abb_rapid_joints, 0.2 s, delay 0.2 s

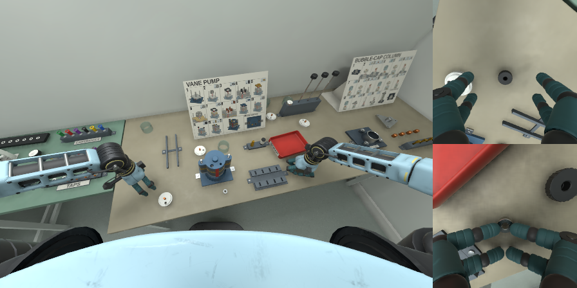R joints 64 70 -104 94 -104 52 -42, 393 -392 778, 0 0 -100, -31 -95 0, 11, tips 19 -13 109, 19 14 109, -19 9 109, -19 -9 109. L joints 84 80 -121 126 -115 61 95, 321 307 849, 0 0 -100, 75 66 0, 89, tips 18 53 131, 19 -52 131, -19 -52 131, -19 52 132. Torso joints 761. Base. Head 0 57. Camera 122 0 1447, 54 0 -84, 0 -100 0
T_ROB_R: MoveAbsJ [64.0,70.4,-104.4,94.3,-104.4,52.4,-42.1], vmax, fine, tool0;
T_ROB_R: g_MoveTo 10.7;
T_ROB_R: Set_thumb [18.5,-13.1,109.2];
T_ROB_R: Set_index [18.6,13.8,108.8];
T_ROB_R: Set_middle [-18.6,8.8,108.8];
T_ROB_R: Set_ring [-18.6,-8.7,108.8];
T_ROB_L: MoveAbsJ [84.1,79.5,-121.5,125.9,-115.1,61.0,94.7], vmax, fine, tool0;
T_ROB_L: g_MoveTo 88.9;
T_ROB_L: Set_thumb [18.4,52.6,130.8];
T_ROB_L: Set_index [18.6,-52.5,131.4];
T_ROB_L: Set_middle [-18.6,-52.1,131.5];
T_ROB_L: Set_ring [-18.6,52.1,131.5];
Set_torso [760.5];
Set_base [0.0,0.0,0.0];
Set_head [-0.1,57.0];

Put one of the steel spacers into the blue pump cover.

T_ROB_R: MoveAbsJ [63.8,70.5,-104.3,94.1,-103.8,52.0,-42.7], vmax, fine, tool0;
T_ROB_R: g_MoveTo 0.0;
T_ROB_R: Set_thumb [18.5,-10.6,107.2];
T_ROB_R: Set_index [18.6,10.1,106.7];
T_ROB_R: Set_middle [-18.6,4.9,106.6];
T_ROB_R: Set_ring [-18.6,-4.9,106.6];
T_ROB_L: Set_index [18.6,-52.5,131.3];
T_ROB_L: Set_middle [-18.6,-51.9,131.5];
T_ROB_L: Set_ring [-18.6,52.5,131.5];
Set_base [-0.1,-0.2,0.0];
Set_head [-0.2,57.1];
